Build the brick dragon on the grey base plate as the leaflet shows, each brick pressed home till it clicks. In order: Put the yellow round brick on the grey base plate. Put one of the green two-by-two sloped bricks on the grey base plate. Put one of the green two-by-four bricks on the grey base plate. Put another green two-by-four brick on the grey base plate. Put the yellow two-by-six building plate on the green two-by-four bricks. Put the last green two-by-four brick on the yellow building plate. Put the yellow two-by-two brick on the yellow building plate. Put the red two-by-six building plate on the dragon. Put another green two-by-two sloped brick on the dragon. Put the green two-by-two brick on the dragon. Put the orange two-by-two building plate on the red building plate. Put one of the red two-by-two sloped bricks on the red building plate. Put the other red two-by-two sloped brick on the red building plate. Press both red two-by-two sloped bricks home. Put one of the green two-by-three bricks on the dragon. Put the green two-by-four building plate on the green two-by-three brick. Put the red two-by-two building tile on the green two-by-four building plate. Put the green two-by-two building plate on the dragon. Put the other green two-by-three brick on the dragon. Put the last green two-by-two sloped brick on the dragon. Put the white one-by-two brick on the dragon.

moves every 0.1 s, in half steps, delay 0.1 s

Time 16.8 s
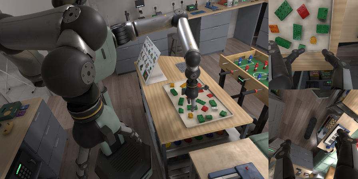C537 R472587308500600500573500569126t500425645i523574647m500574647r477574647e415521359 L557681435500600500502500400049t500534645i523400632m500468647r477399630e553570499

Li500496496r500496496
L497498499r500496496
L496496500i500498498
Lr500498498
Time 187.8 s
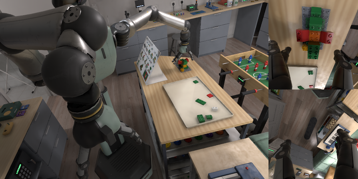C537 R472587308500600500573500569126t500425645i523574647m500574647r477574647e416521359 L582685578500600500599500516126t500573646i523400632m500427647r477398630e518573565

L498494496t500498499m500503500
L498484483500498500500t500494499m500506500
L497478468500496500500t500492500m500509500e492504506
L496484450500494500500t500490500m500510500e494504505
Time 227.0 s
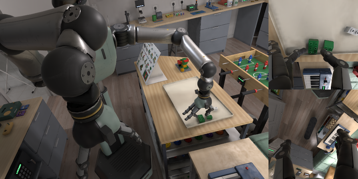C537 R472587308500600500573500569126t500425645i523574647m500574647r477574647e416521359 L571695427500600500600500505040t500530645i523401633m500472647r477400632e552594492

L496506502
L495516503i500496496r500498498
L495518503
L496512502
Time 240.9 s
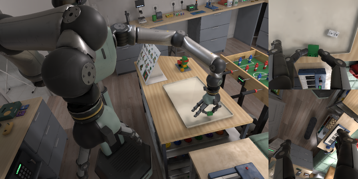C537 R472587307500600500573500569126t500425645i523574647m500574647r477574647e415521359 L584693433500600500600500505025t500522644i523410639m500479645r477410639e551597494

L496476586501444502500i500504502r500505503e496484574
L496480590501442502500i500504502r500504502e491488577
L498480587500442500500i500505503r500503501e489486574
L496480588500444500500i500505502r500503501
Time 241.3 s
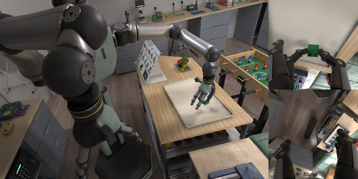C537 R472587308500600500573500569126t500425645i523574647m500574647r477574647e415521359 L584687454500600500586500551025t500522644i523415642m500479645r477415642e550591517

L496478588500442500500i500504502r500504502
L497478590501442502500r500505502
L496478590501442502500i500503501r500505502
L497478590500442500500
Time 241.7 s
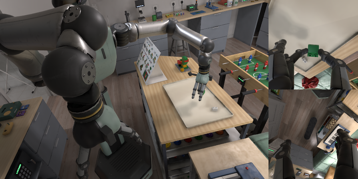C537 R472587308500600500573500569126t500425645i523574647m500574647r477574647e415521359 L584683473500600500556500583025t500522644i523419644m500479645r477420644e544587533

L496478588500442500500
L495480589501442502500
L496480588501442502500
L499478589500444500500
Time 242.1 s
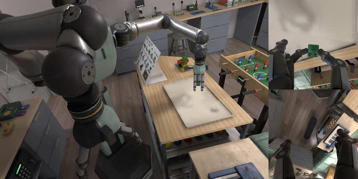C537 R472587308500600500573500569126t500425645i523574647m500574647r477574647e416521359 L584679491500600500521500598025t500522644i523422645m500479645r477422645e539583544

L497478590500444500500
L497478590502442499500
L496480588501442502500
L496480588500442500500
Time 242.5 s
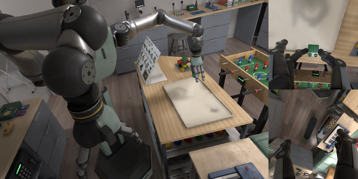C537 R472587308500600500573500569126t500425645i523574647m500574647r477574647e416521359 L584675510500600500477500597025t500522644i523422645m500479645r477422645e531578554

L495478589500442500500
L495478589500442500500
L496480588500442500500
L498480587500444500500
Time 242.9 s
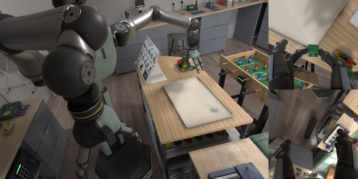C537 R472587308500600500573500569126t500425645i523574647m500574647r477574647e416521359 L583671530500600500437500578025t500522644i523422645m500479645r477422645e522572562

L496480588502444499500
L496482588501442502500
L496484588500442500500e488482507
L497486590502442499500
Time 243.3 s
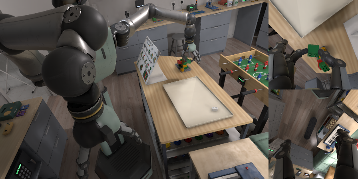C537 R472587308500600500573500569126t500425645i523574647m500574647r477574647e416521359 L583667549500600500410500544025t500522644i523422645m500479645r477422645e516569567

L497490590502444499500
L497494585500446500500
L498498578500450500500
L497512554500464500500
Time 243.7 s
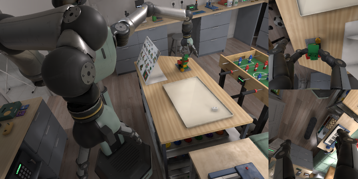C537 R472587308500600500573500569126t500425645i523574647m500574647r477574647e416521359 L583665571500600500400500497025t500522644i523422645m500479645r477422645e514567568

L497522529502480499500
L497516511
hold
hold
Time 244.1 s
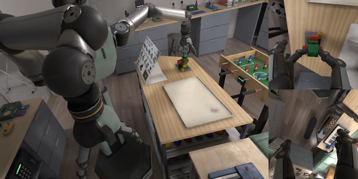C537 R472587308500600500573500569126t500425645i523574647m500574647r477574647e416521359 L583669577500600500401500484025t500522644i523422645m500479645r477422645e514568568

hold
L497504499503500496500
L496510497504502495500
L496510497
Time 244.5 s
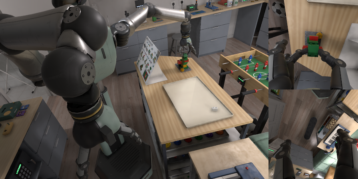C537 R472587308500600500573500569126t500425645i523574647m500574647r477574647e416521359 L583670577501600501401501484025t500522644i523422645m500479645r477422645e514568568

L496506497
L497504499
hold
hold
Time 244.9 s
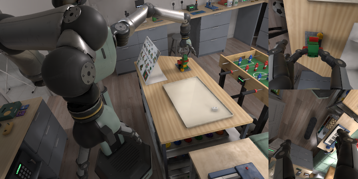C537 R472587308500600500573500569126t500425645i523574647m500574647r477574647e416521359 L583671576502600503401502484025t500522644i523422645m500479645r477422645e513568569

hold
L498506501
L498510501502500499500
L496514502
L496516502
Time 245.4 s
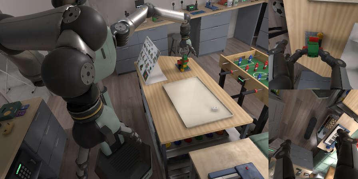C537 R472587308500600500573500569126t500425645i523574647m500574647r477574647e416521359 L583672576502600503401503484025t500522644i523422645m500479645r477422645e514568568

hold
hold
L498504501
L498500501
L498500501
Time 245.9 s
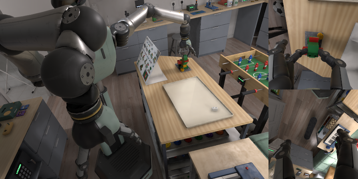C537 R472587308500600500573500569126t500425645i523574647m500574647r477574647e416521359 L583672576503600503401503484025t500521644i523422645m500479645r477422645e514568568

hold
hold
L497498499t500483494m500526490
Lt500494498m500510497
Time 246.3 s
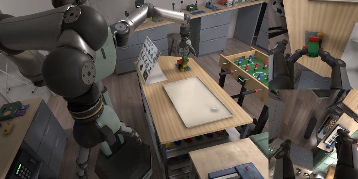C537 R472587308500600500573500569126t500425645i523574647m500574647r477574647e416521359 L583672576502600503401503484025t500521644i523422645m500479645r477422645e514568568

Lt500501500m500501500
Lm500499500
Lt500501500
L496498502
Lt500503500m500498500
L497494499500502500500t500508500i500492496m500493500r500492496
L497476495500506500500t500511500i500486492m500490500r500486492
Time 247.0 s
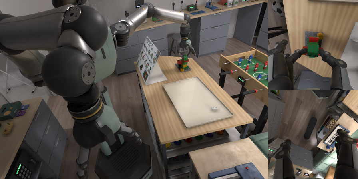C537 R472587308500600500573500569126t500425645i523574647m500574647r477574647e416521359 L583672576502600503401503485033t500526644i523421645m500475646r477421644e513568569

L498458483499512498500t500508500i500486492m500493500r500486492
L501466459499530498500i500487491r500487492
L504484435500548500500t500502501i500490493r500490493
L506498422501556502500i500492494r500492494
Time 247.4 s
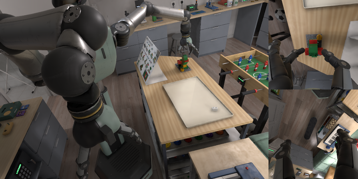C537 R472587308500600500573500569126t500425645i523574647m500574647r477574647e416521359 L583666570503600502400503502048t500533644i523407636m500468646r477407636e512566569

L508502421500558500500r500493494
L506506425498558501500i500496497r500495496
L505508423498558501500i500497498e526516484
L505510423500558500500r500498499e526520484
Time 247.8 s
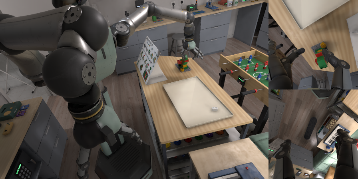C537 R472587308500600500573500569126t500425645i523574647m500574647r477574647e416521359 L586668551503600501413502549049t500534645i523399630m500468646r477398629e517567566

L506512422500558500500i500498499
L506514425500556500500
L506516425500556500500
L507514427500556500500
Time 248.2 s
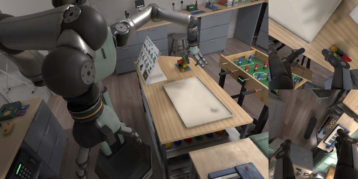C537 R472587308500600500573500569126t500425645i523574647m500574647r477574647e416521359 L588671534503600500442502582049t500534645i523397629m500468646r477397629e523571562

L504514426500558500500
L504516426500556500500
L506516425500556500500
L506516422500558500500
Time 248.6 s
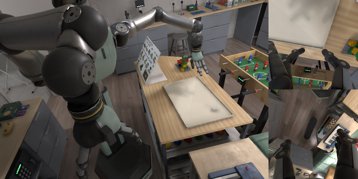C537 R472587308500600500573500569126t500425645i523574647m500574647r477574647e416521359 L589675519502600499477501597049t500534645i523397629m500468646r477397629e528574557

L506514425500556500500
L506514425500556500500
L507514427500556500500
L506514425500558500500
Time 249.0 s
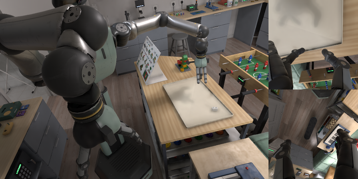C537 R472587308500600500573500569126t500425645i523574647m500574647r477574647e416521359 L591678502501600499520501598049t500534645i523397629m500468646r477397629e536582548

L505514423500558500500
L506516425500556500500
L506516422499558498500e530524437
L506514425501558497500e527518436
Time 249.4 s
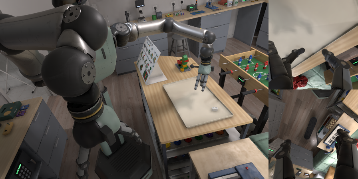C537 R472587308500600500573500569126t500425645i523574647m500574647r477574647e416521359 L593683483500600498565501576049t500534645i523397629m500468646r477397629e544590534

L506512425501556497500
L503516424500558500500
L505516423500558500500e522516421
L506516425499558498500e522502421
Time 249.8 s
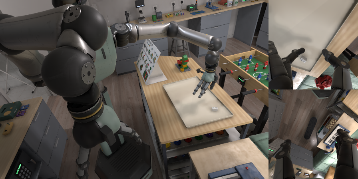C537 R472587308500600500573500569126t500425645i523574647m500574647r477574647e416521359 L595686469499600499589501547049t500534645i523397629m500468646r477397629e548593523

L507514424501558497500e514504420
L507512427501556497500e511510417
L502516427500554500500
L502524440499546498500
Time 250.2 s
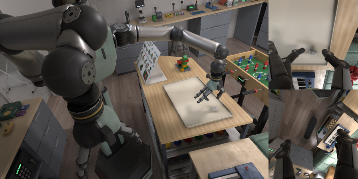C537 R472587308500600500573500569126t500425645i523574647m500574647r477574647e415521359 L597690452499600500600501504049t500534645i523397629m500468646r477397629e551594506

L501532454499536498500
L500522478499520498500
L499506494
hold
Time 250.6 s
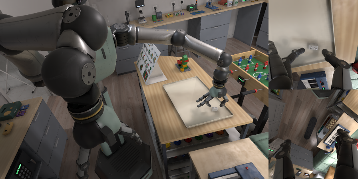C537 R472587307500600500573500569126t500425645i523574647m500574647r477574647e415521359 L598695444500600500598500482049t500534645i523397629m500468646r477397629e551597494

hold
L496508500t500498500m500501501
L496520500t500494500m500504501
L496524500t500491500m500508501
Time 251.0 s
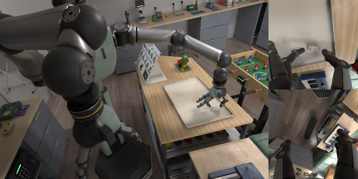C537 R472587308500600500573500569126t500425645i523574647m500574647r477574647e415521359 L598698444500600500598500483047t500533645i523397629m500469647r477397629e551598494

L496518500t500489500m500511500
L496512502t500494500m500505500
L496506502t500492498i500501501m500511497r500501501
Lt500484494i500504503m500523491r500504503
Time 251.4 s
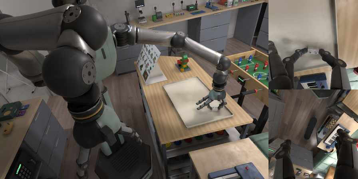C537 R472587308500600500573500569126t500425645i523574647m500574647r477574647e415521359 L598701444500600499598500483029t500524645i523397629m500477647r477397629e550600493

Lt500476490i500507506m500534483r500507506
Lt500476490m500534483r500507505
L496490500i500506505r500506505
L496470502i500506505r500506505
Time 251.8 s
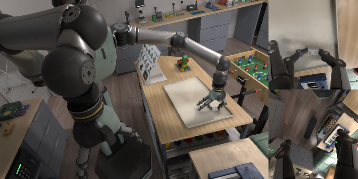C537 R472587308500600500573500569126t500425645i523574647m500574647r477574647e415521359 L598701444500600500598500483025t500522644i523403634m500479646r477404635e550600493

L496452509i500507505r500507504
L492446540502498499500r500506504
L489450574500496500500r500505503
L487456600500492500500r500507504
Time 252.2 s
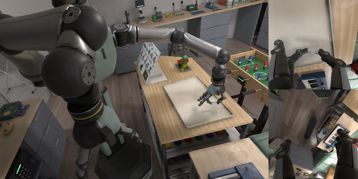C537 R472587307500600500573500569126t500425645i523574647m500574647r477574647e415521359 L597692450501600500599499484025t500522644i523412641m500479646r477411640e551596500

L485462617501492502500
L483466622501492502500
L483468618500492500500r500504502
L485466617500492500500
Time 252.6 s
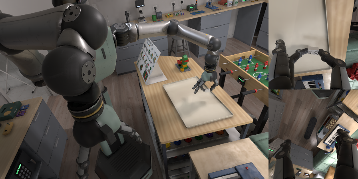C537 R472587308500600500573500569126t500425645i523574647m500574647r477574647e415521359 L594683478501600500600499490025t500522644i523414642m500479646r477418643e546588529

L485466617501492502500
L485466617500492500500
L485466621498490501500
L484466619498490501500r500502500
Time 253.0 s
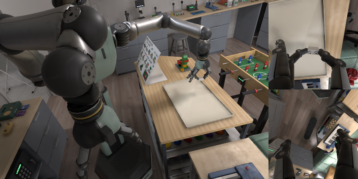C537 R472587308500600500573500569126t500425645i523574647m500574647r477574647e415521359 L591677501501600500600499496025t500522644i523414642m500479646r477420644e539583543

L483466618500492500500
L483468618501492502500
L485468617501492502500e456478546
L485466617500492500500e455476539
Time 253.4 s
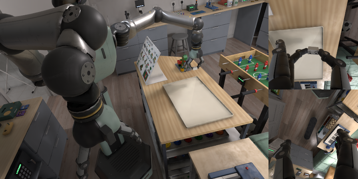C537 R472587308500600500573500569126t500425645i523574647m500574647r477574647e416521359 L588670530500600500600500503025t500522644i523414642m500479646r477422644e525574560

L485466617500492500500e457462534
L485468621502490499500e465452523
L485470621502490499500e470456516
L485476617500492500500
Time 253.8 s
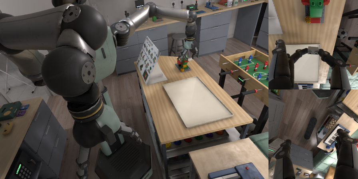C537 R472587308500600500573500569126t500425645i523574647m500574647r477574647e415521358 L585664553500600500600500510025t500522644i523414642m500479646r477422644e518567566

L485484614500492500500
L488492601500492500500
L488498585502494499500
L490510555
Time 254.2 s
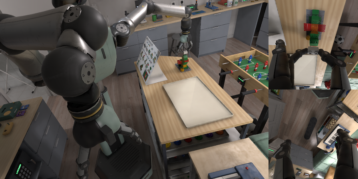C537 R472587308500600500573500569126t500425645i523574647m500574647r477574647e416521359 L582661579500600500599500515025t500522644i523414642m500479646r477422644e513562568

L493522529500498500500
L496516509
hold
hold
